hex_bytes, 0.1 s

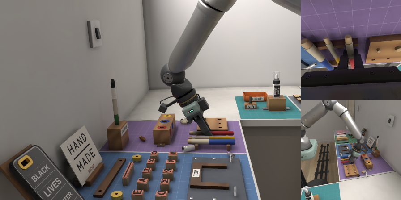R 161 359 912, 46 88 -10, 20 0 98, 12. Base. Camera 374, -2 25 97, 100 7 0

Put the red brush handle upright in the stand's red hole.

7F38017E9800800800FFF800800800
